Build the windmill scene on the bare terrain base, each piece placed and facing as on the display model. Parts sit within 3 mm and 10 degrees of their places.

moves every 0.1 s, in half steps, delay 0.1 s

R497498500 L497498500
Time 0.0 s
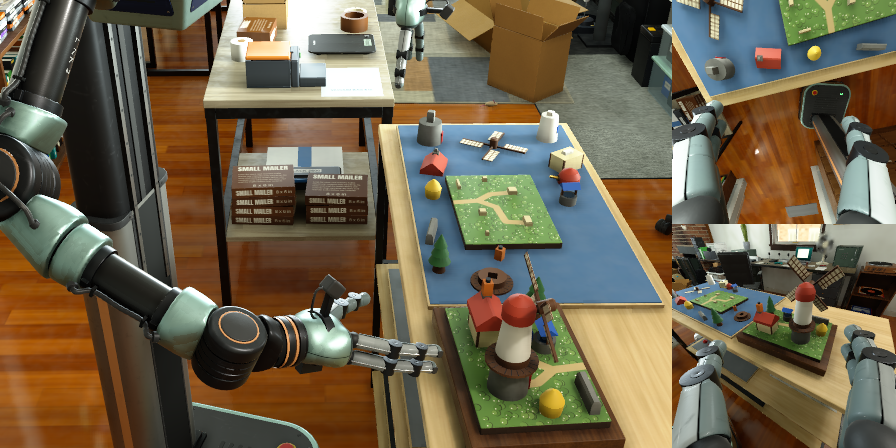C532 R519667453582529550553497415126t500425646i512574647m488574647e407614454 L537651636500600500473500404126t500575645i512426647m488426647e489561691

hold
L498500496497496500500
L497502488492492501500e497502500
L494504478486486502500
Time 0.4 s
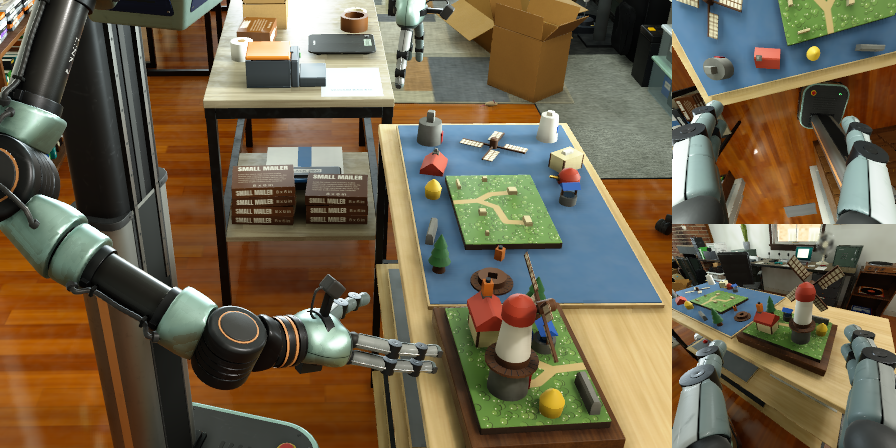C532 R519667453582529550553497415126t500425646i512574647m488574647e407614454 L537652634499600496477496403126t500575645i512426647m488426647e489562691

L494504472482482504500
L494504462476476504500
L497502452471468505500
L501500447468462505500
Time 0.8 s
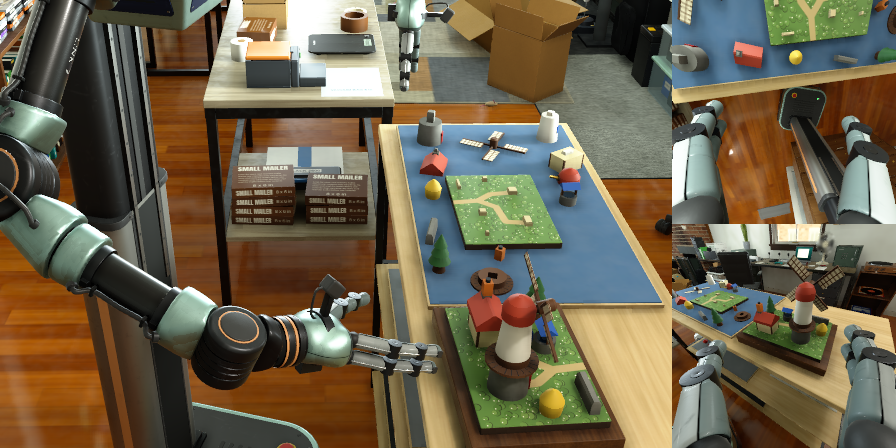C532 R519667453581529550553497415126t500425646i512574647m488574647e407614454 L536653627498598481492481402126t500575645i512426647m488426647e488563691

L504498440463456509500
L508494438459450511500
L518486435453444514500
L528480438449438516500
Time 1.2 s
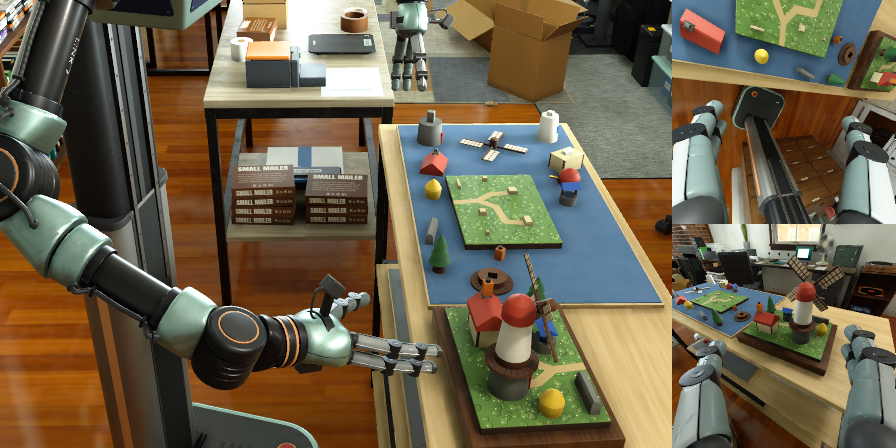C532 R519667453582529550553497415126t500425646i512574647m488574647e407614454 L538651614502589454528456415126t500575645i512426647m488426647e485569692

L538474441445430518500
L547470453446426521500
L560468466443422524500
L570466481441418527500
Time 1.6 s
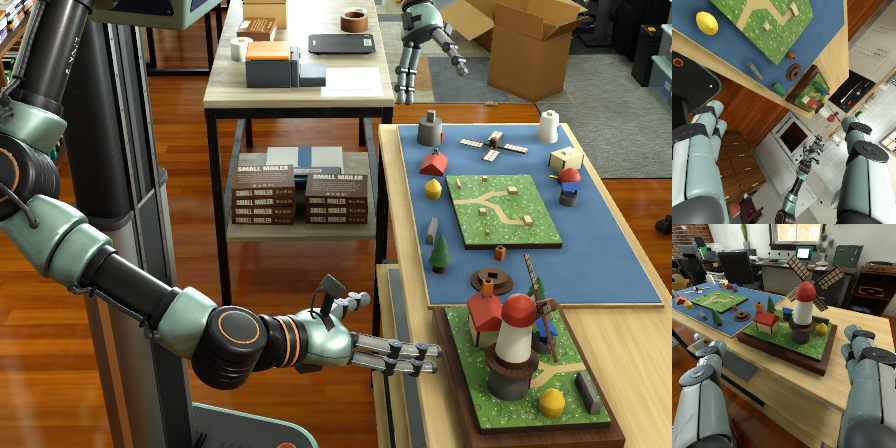C532 R519667453581529550553497415126t500425646i512574647m488574647e407614454 L549645602522567429570439464126t500575645i512426647m488426647e481574691

L579468503437412532500
L584474525434408535500
L585486551434406535500
L582496574433402537500
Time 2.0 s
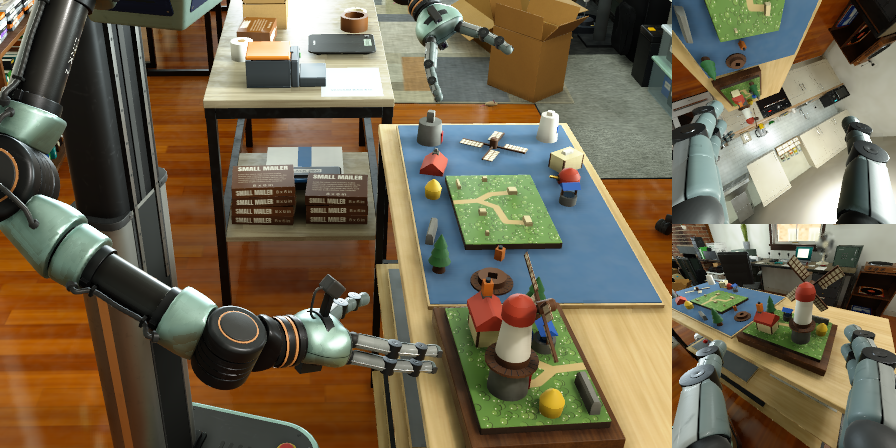C532 R519667453581529550553497415126t500425646i512574647m488574647e407614454 L568639607556542429582460541126t500575645i512426647m488426647e475582690

L576508595434402535500
L567512606442408528500
L562510609450414522500
L550514608458420518500
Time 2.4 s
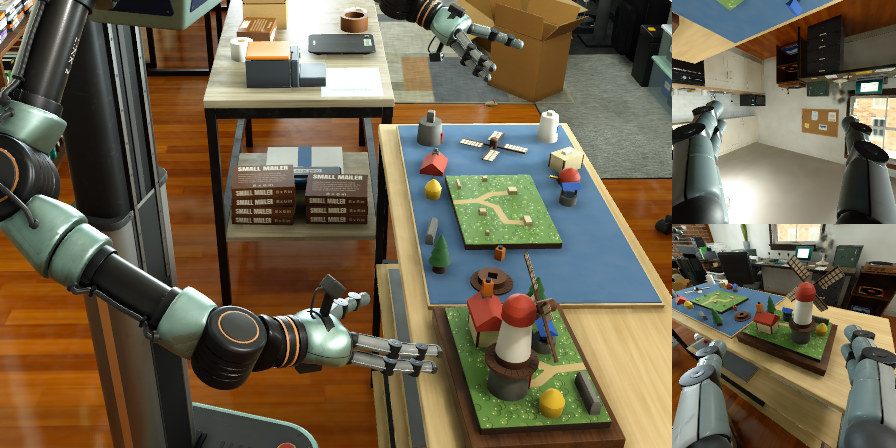C532 R519667453582529550553497415126t500425646i512574647m488574647e407614454 L585642632588534467532509594126t500575645i512426647m488426647e470590687

L536524604464426520500
L518538598469430524500
L501550587468434528500
L484562576469436534500
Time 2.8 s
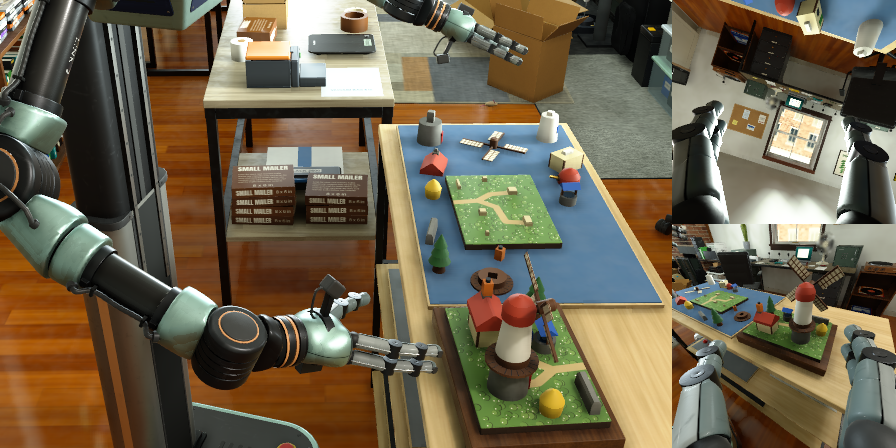C532 R519667453581529550553497415126t500425646i512574647m488574647e407614454 L589650650589545498487531594126t500575645i512426647m488426647e469596684

L469570565469438537500
L460572555468440538500
L458568556465436538500
L460558560466430534500
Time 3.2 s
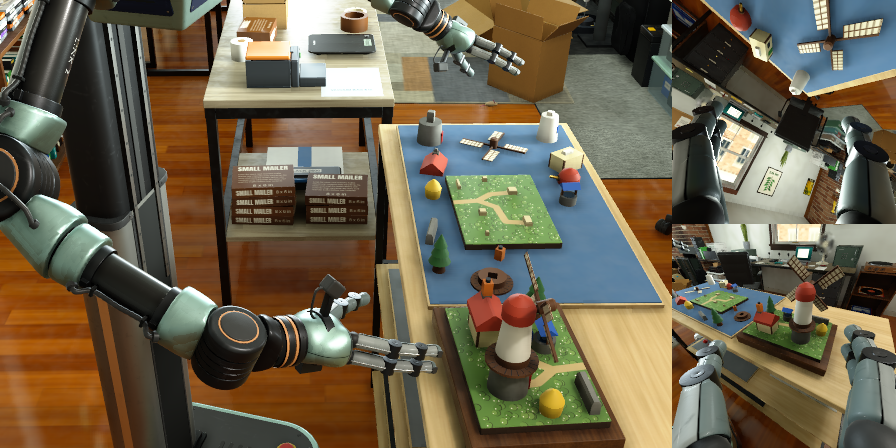C532 R519667453582529550553497415126t500425646i512574647m488574647e407614454 L581665663569569520439541568126t500575645i512426647m488426647e470602680

L462548562468426531500
L461538553472428529500
L458528541473432527500
L456524527476436527500
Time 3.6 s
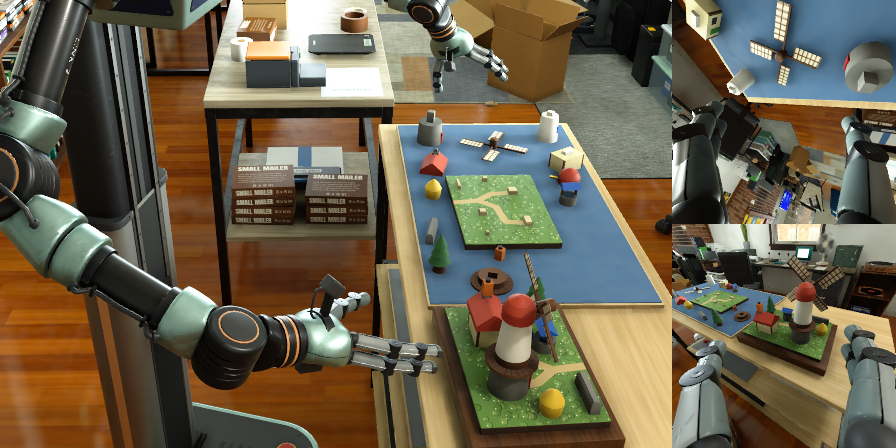C532 R519667453581529550553497415126t500425646i512574647m488574647e407614454 L572675675535588532406532513126t500575645i512426647m488426647e476605676

L456518517479442524500
L459512506482448524500
L462508500483454522500
L467504494485462519500
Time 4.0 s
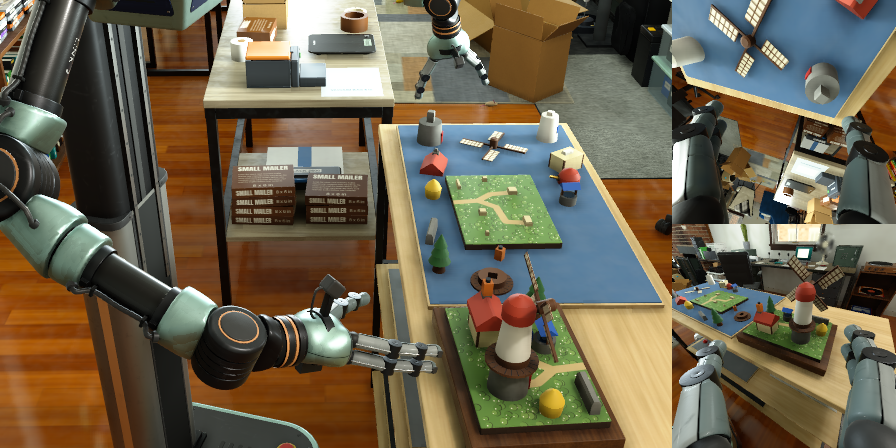C532 R519667453582529550553497415126t500425646i512574647m488574647e407614454 L564678676511595528404518479126t500575645i512426647m488426647e481606674

L471502492488468519500
L473500492489472517500
L479498491492478514500
L483496492493482509500
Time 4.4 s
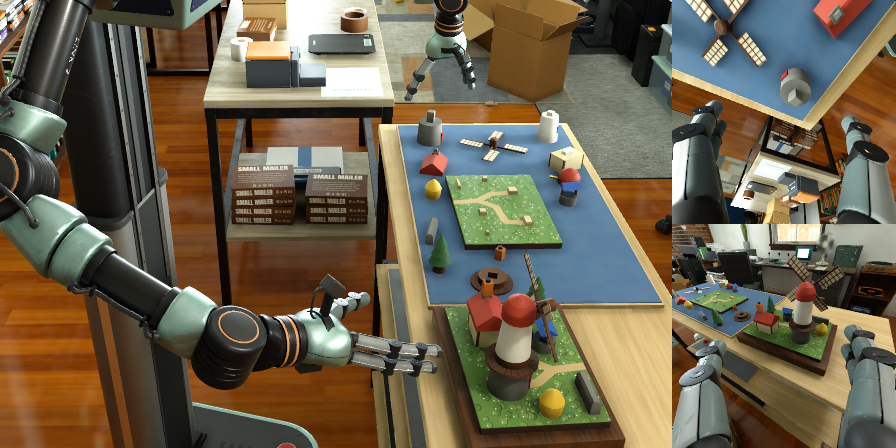C532 R519667453582529550553497415126t500425646i512574647m488574647e407614454 L558679674495598521409504459126t500575645i512426647m488426647e484607672

L488496493495488506500
hold
L496498499499498502500
hold
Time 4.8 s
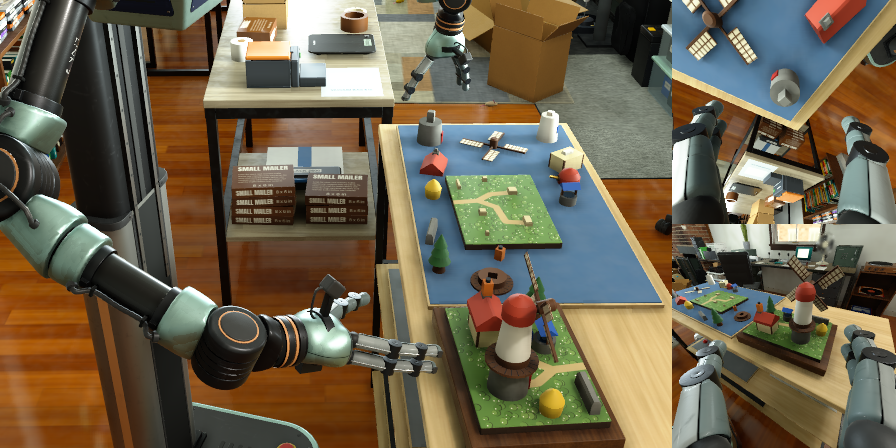C532 R519667453582529550553497415126t500425646i512574647m488574647e407614454 L557679673490598518412500453126t500575645i512426647m488426647e485607672

hold
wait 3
L497496500
L496496499
hold
